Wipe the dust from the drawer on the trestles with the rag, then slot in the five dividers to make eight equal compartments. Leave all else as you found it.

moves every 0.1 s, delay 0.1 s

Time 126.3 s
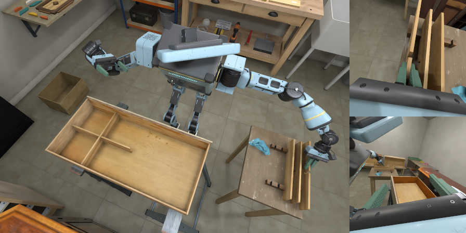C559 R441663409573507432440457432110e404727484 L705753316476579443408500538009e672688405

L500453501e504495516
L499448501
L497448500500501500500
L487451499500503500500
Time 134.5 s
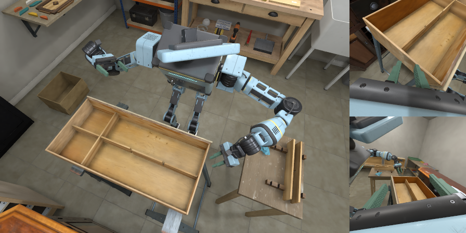C559 R441663409573507432440457432110e403727484 L566728316434573483479504598033e660686378

L553502498499487502500
L553502498500488502500
L554503498500488501500
L554503498499487501500e514494536
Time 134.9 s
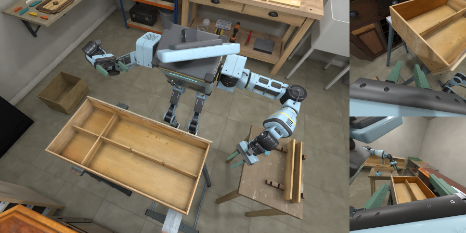C559 R441663409573507432440457432110e403727484 L590729315437571470461504592033e669682396

L554502499499487502500e512496536
L553502499500488502500e509497532
L554502499500488501500
L554503500500489501500
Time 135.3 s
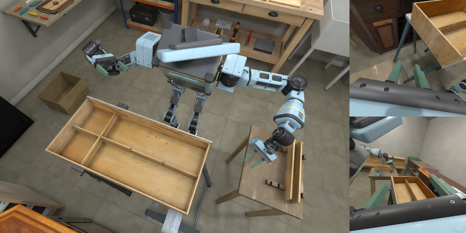C559 R441663409573507432440457432110e404727484 L614730315442569457444504583033e673681410

L554503500499489502500
L555503501499488502500e503502524
L554502501499488501500
L553502501500488501500
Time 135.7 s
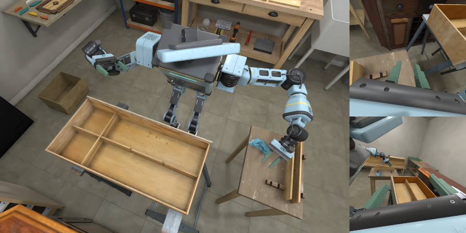C559 R441663409573507432440457432110e404727484 L639731315449567447430503571033e675681420

L553502502500489501500
L554502502499489501500
L555503502499489502500e500506510
L555503503500489502500e500508506
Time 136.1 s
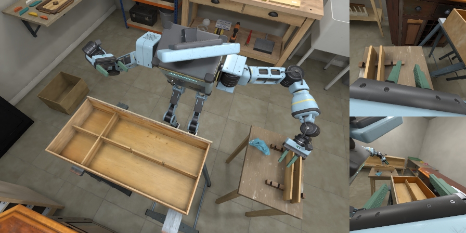C559 R441663409573507432440457432110e404727484 L663732316457566438419502558033e675682425

L554502503500489501500e500506503
L554502503499489501500e500504500
L552503503499489501500e500504497
L546502502500490501500e500505494
